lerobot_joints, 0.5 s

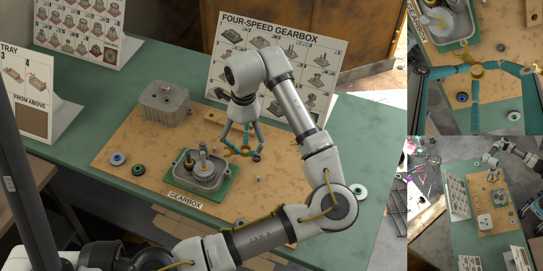R joints 132 75 -89 99 -80 114 -84, 505 -397 155, 0 0 -100, 34 -94 0, 26, tips 0 -16 198, 19 11 199, -18 11 199. Torso joints 143. Base. Camera -278 -378 1157, 64 7 -77, 3 -100 -7
{"j1.pos": 132.2, "j2.pos": 74.8, "j3.pos": -89.2, "j4.pos": 99.1, "j5.pos": -79.7, "j6.pos": 113.6, "j7.pos": -83.5, "grip.pos": 15, "thumb_x.pos": 0.0, "thumb_y.pos": -15.5, "thumb_z.pos": 198.3, "index_x.pos": 18.8, "index_y.pos": 11.0, "index_z.pos": 199.2, "middle_x.pos": -17.8, "middle_y.pos": 11.2, "middle_z.pos": 198.7, "t1.pos": 142.9, "forward.pos": 0.0, "left.pos": 0.0, "turn_left.pos": 0.0}

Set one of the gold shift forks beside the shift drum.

{"j1.pos": 130.2, "j2.pos": 67.8, "j3.pos": -85.0, "j4.pos": 97.2, "j5.pos": -77.8, "j6.pos": 114.8, "j7.pos": -120.4, "grip.pos": 6, "thumb_x.pos": 0.0, "thumb_y.pos": 0.9, "thumb_z.pos": 192.8, "index_x.pos": -7.2, "index_y.pos": -2.0, "index_z.pos": 189.2, "middle_x.pos": 6.1, "middle_y.pos": -1.7, "middle_z.pos": 189.7, "t1.pos": 142.9, "forward.pos": 0.0, "left.pos": 0.0, "turn_left.pos": 0.0}
